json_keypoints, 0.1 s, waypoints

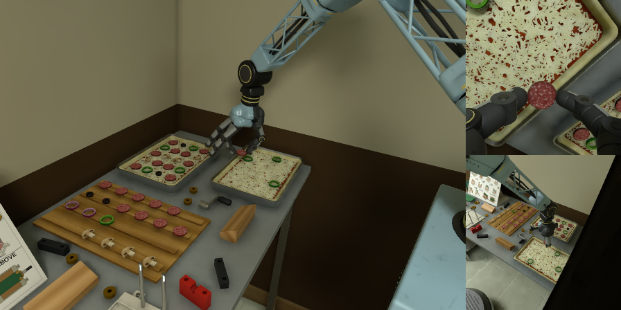R 770 -315 987, 9 -1 -100, 60 80 5, 34, tips 0 -31 175, 30 112 166, 0 26 178, -30 112 166. Camera 175 573 1515, 51 -72 -46, -79 -61 8
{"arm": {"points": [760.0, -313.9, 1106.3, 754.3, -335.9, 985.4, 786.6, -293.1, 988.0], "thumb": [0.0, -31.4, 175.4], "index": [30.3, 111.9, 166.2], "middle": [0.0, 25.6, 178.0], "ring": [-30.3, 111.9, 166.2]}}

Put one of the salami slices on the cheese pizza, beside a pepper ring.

{"arm": {"points": [765.7, -344.7, 1104.3, 765.0, -361.7, 983.9, 789.7, -331.3, 985.8], "thumb": [0.0, -29.2, 174.9], "index": [30.3, 112.7, 166.0], "middle": [0.0, 22.9, 177.5], "ring": [-30.3, 112.7, 166.0]}}
